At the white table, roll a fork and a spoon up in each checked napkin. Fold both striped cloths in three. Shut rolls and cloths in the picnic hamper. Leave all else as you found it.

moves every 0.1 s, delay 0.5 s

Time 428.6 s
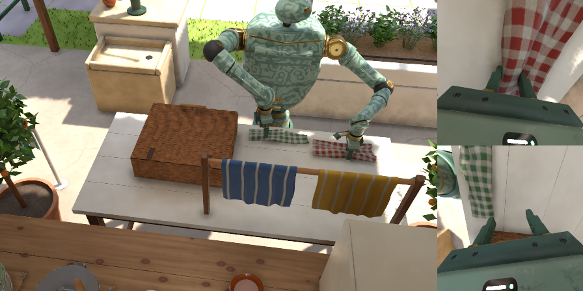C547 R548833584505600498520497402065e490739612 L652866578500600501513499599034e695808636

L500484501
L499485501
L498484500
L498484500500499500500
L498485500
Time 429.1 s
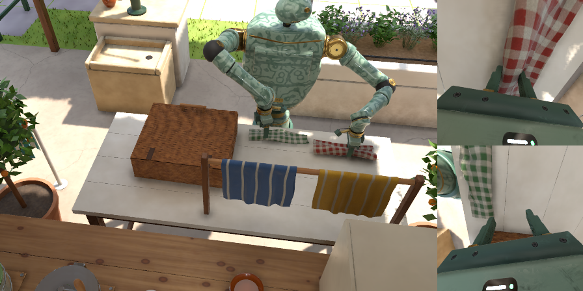C547 R548833584505600498520497402065e490739612 L653860578500600499513501599034e697804636

L498485500
L498485499
L498486499
L498489500
L498493500500499500500
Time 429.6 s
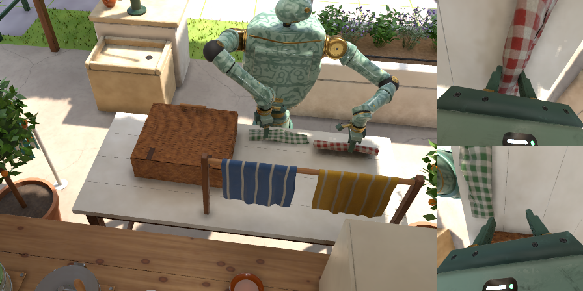C547 R548833584505600499520498402065e490739612 L652851578500600499512501599034e699800634

hold
hold
hold
L500499501
hold
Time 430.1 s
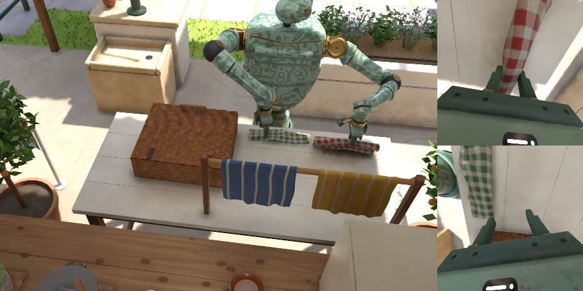C547 R548833584505600499520498402065e490739612 L651844577500600499512501599034e699796632

hold
hold
hold
hold
hold
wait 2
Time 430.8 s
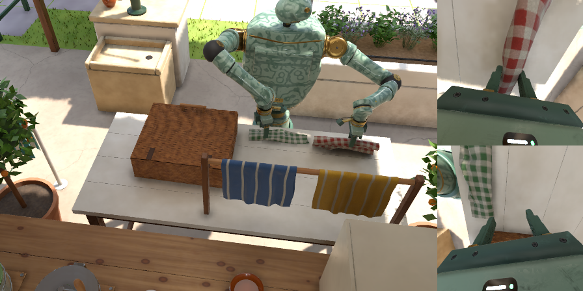C547 R548833584505600499520498402065e490739612 L651844578500600499511501599034e699796632

hold
hold
hold
R500495500499498498500 L497495500501498501500
R500490499498495496500 L493489500501496502500
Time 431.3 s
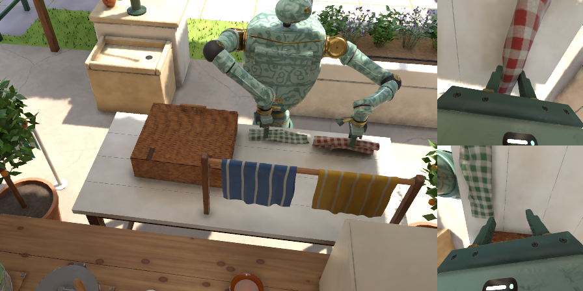C547 R548833584505600499520498402065e490739612 L651844578500600499511501599034e699796632

R500485498497493493500 L489484499502494503500
R501483497496491492500 L486481499502492504500
R501482496496491492500 L485480499502491504500
R501482497496490491500 L485481499502491504500
R501482497496490491500 L486481498502491504500
R501483497496491491500 L486481498502491504500
R501483496496491491500 L485482498502491504500
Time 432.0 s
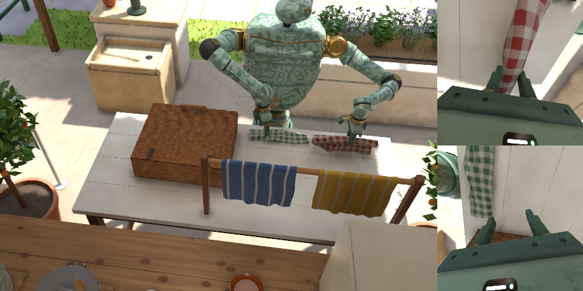C547 R548829583513599496528492404065e486738614 L647839577497600501504499600034e699795629

R502483496496490491500 L485483498502491504500e494498490
R502485497496491492500 L486483498502491504500
R501485496496491492500 L487483498502491504500
R501485496496490491500 L486484498502491504500
R501486496496491491500 L485485498502491505500
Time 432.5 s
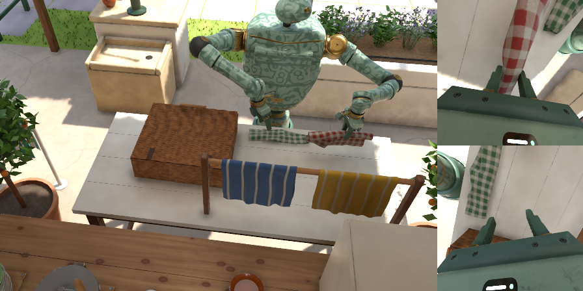C547 R549819581530595492542480412065e475739619 L639828576489599503486496599034e697791624

R502487496495492491500 L485485498503491506500
R502487496494494491500 L486486498505492507500
R503487495494495492500 L486486498506492508500
R503487494494495492500 L484486498506492509500
R503487494494495491500 L485486498506491509500
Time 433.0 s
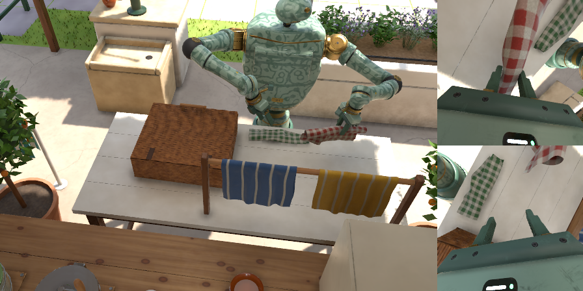C547 R550811579546589493553466423065e467743623 L631819574482598504470491595034e694788618

R504488494493495491500 L485486497506491509500
R504488493493495491500 L484486497506492509500
R504488493493495492500 L484487497506492508500
R505488493493496492500 L485487497506491508500
R505488494493496491500 L485487497506492509500
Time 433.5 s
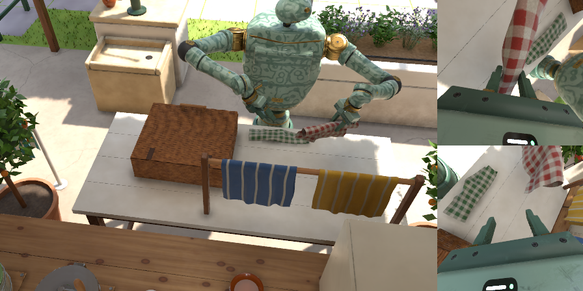C547 R551804576560579490555449433065e462748626 L623812573467594509457477587034e691786615

R505489494493495491500 L486487497505492509500
R506489493493495491500 L486488497506491509500e495506497
R506490493494495491500 L486489497506492509500
R505491494494495492500 L486489497506492508500
R505491494493495492500 L487489497506492508500
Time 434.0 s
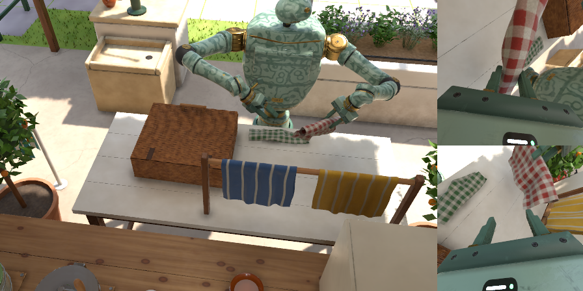C547 R553798572573567486551433446065e459754627 L615805571451586512448460576034e689786612

R506491495493495491500 L488489497506492509500
R506492495493496491500 L488491497506492509500
R505493495494496492500 L489491497506492509500
R505494495494497493500 L489491498507494510500
R505495495495499493500 L490491499507496510500
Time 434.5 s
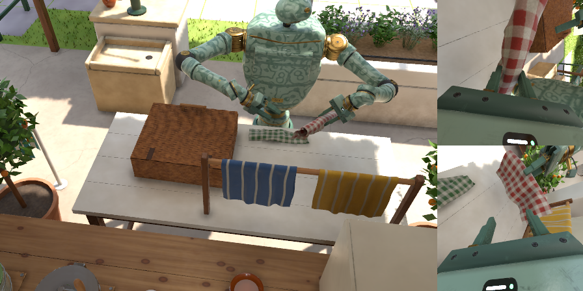C547 R556793568584553487544420460065e458762626 L607799569436576512445444562034e687788610

R505495495496499493500 L490492499508497510500
R506494495495499494500 L490492499508498511495
R506495495495499494500 L491491499507498511500
R506495495496500494500 L491491499508497511500
R506495496496500494500 L491491499508497510500
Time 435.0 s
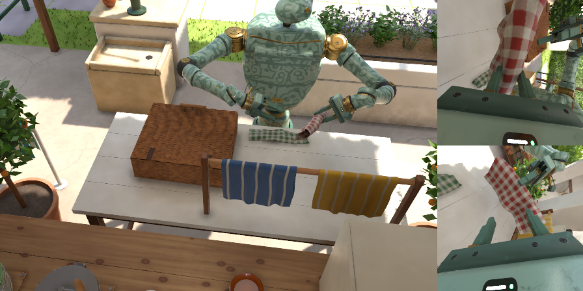C547 R560789565592538488534410473065e459770625 L601794567423562512449428546033e686791610

R506495496495499494500 L492492499508498510500
R506495495495499494500 L492492499508498511500
R507496495495499493500 L492493499508497511500
R507496496495500493500 L493492499507497511500
R507496496495500494500 L493493499507498511500
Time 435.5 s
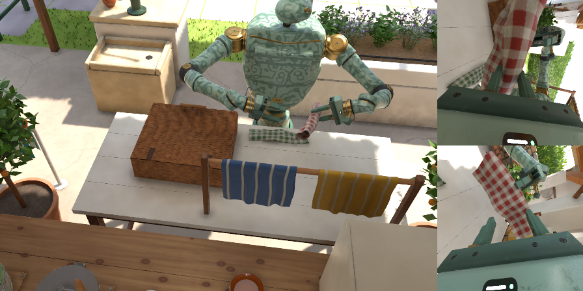C547 R563787562595527486524405481065e461777623 L596790566412546515461414533033e684795611

R506496496496499494500 L493493499508498511500
R507497496496499494500 L494494498508497511500
R507497496495500494500 L495495498508497510500
R506497497496500494500 L495495499507498509500
R504498498497500496500 L497496500505499507500
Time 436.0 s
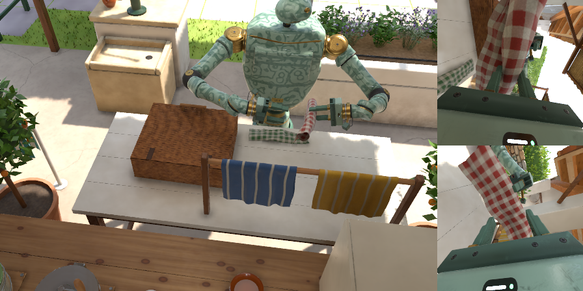C547 R567785559598513486512401491065e465784622 L591786565404523516480404517033e681801612

R503498499498500498500 L498498500503499505500
R502499500499500499500 L499498501
hold
hold
hold
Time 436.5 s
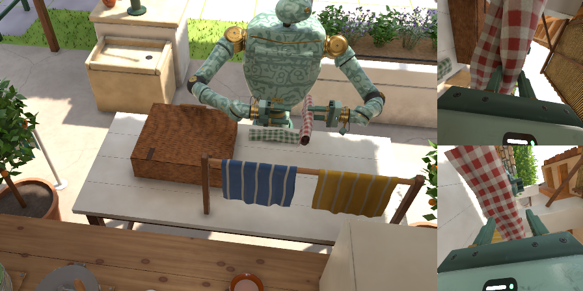C547 R570783557599502486501400499065e470791620 L588783564401503514497400502033e679807614

hold
hold
hold
hold
hold
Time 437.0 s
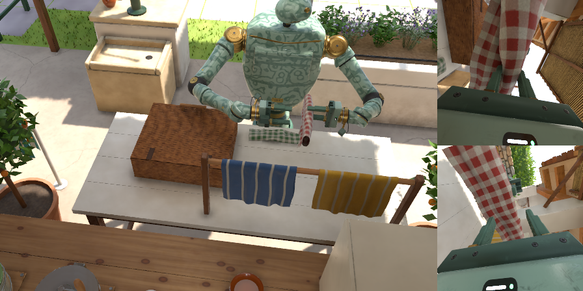C547 R571783556599500487500400500065e471793620 L587783564401500513500400500033e678809614

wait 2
R504500500
R508500500
R511499500
R514499499
R515500499
R515501500
R515500500
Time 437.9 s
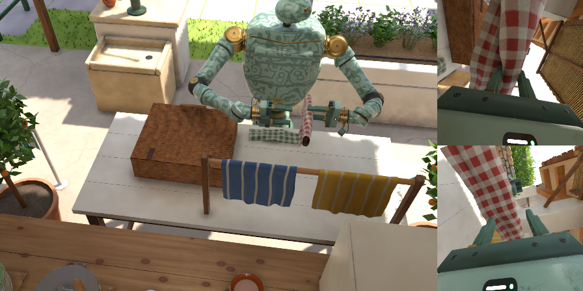C547 R572783556599500487500400500065e471793620 L587783564401500513500400500033e678809614

R515499499
R515500499
R515500499
R514500499500499499500
R514499500
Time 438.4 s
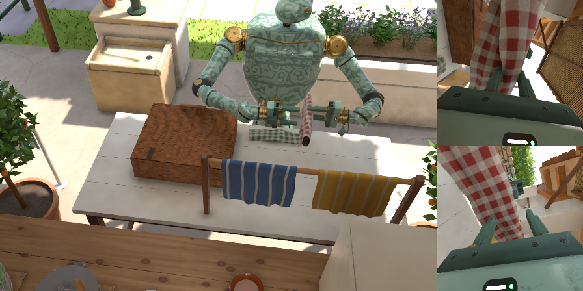C547 R580783556599500487500400500065e476793617 L587783564401500513500400500033e678809614

R514500499500500500500
R513500500
R510499500
R506499500
R502500500
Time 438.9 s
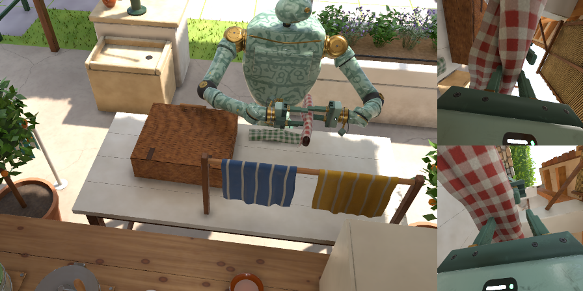C547 R588783555599499488499400500065e482793613 L587783564401500513500400500033e678809614

hold
hold
hold
R500499501500500500496
hold
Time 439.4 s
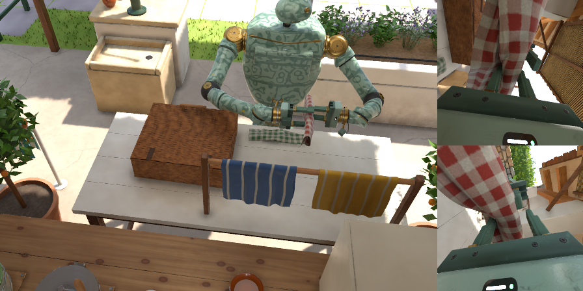C547 R593783554599500488500400500065e486793611 L587783564401500513500400500033e678809614

hold
R500500500500500500496
hold
R500499501500500500496
hold
